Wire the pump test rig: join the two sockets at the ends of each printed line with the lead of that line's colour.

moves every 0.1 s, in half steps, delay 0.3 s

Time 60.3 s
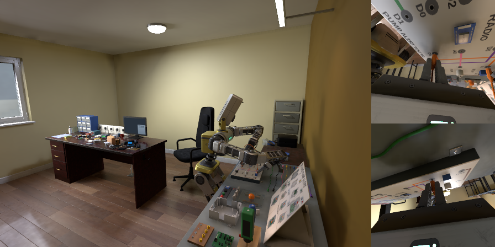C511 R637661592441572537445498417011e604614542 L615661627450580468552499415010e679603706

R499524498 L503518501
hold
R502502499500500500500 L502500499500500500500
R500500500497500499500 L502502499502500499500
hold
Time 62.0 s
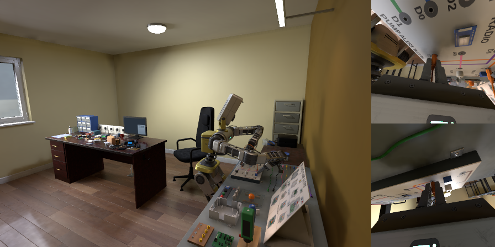C511 R637662592442572538445499417011e604614542 L615662627450580468552498415010e679604706

R498514501
R498510501
R498506501
R498504501
hold
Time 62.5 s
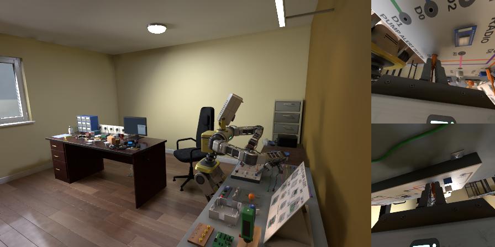C511 R637663592443573537445499417011e603615542 L615662627450580468552499415010e679604706

hold
R500500500 L500502500502500499500
hold
hold
hold
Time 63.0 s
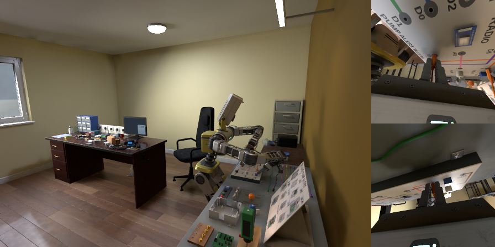C511 R637663592443574537444499417011e603614541 L615662627450580468552499415010e679604706

R500500500500500500510
R500500500500500500507
hold
hold
R500498500
R498490501
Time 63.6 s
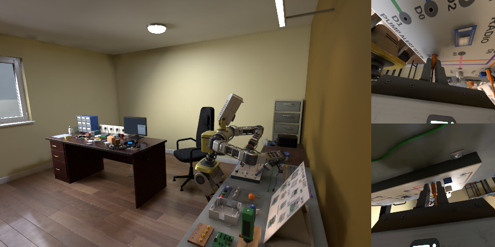C511 R637663592443574537444499417018e603614541 L615662627450581468552499415010e679604705

R498482501
R498478501
R498478501
R498486501
R500496500501500502500
hold
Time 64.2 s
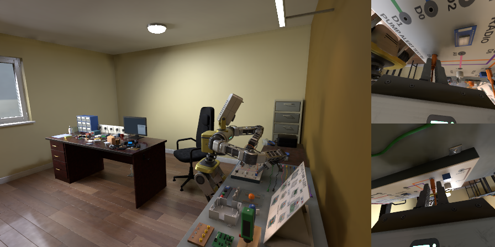C511 R637659592443574536444499417018e603613541 L615662627450581468552499415010e679604705

hold
R498502501500500500482
hold
R500500500
hold
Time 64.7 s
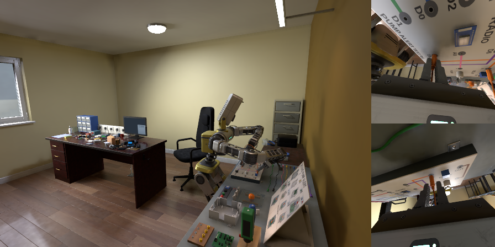C511 R636658592443573537444498417018e603613541 L615662627450581468552499415010e679604705

hold
hold
hold
R498502501502500499500
R499504498504500498500
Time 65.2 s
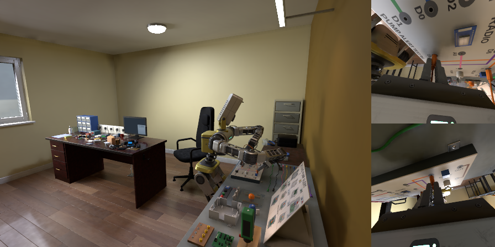C511 R637657592443574537444498417006e603612541 L615662627450581468552499415010e679604705

R499508498
R499514498
R499518498
R501524497
R501528497497500497500
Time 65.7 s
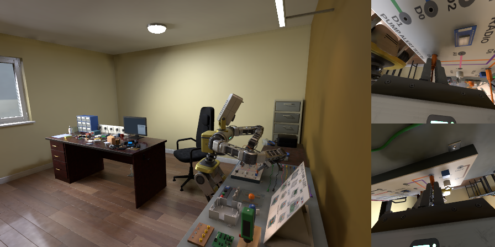C511 R636657592443573538444501417006e602613541 L615662627450581468552499415010e679604705

R501532497
R501530497
R500530496
R496530495
R494530496
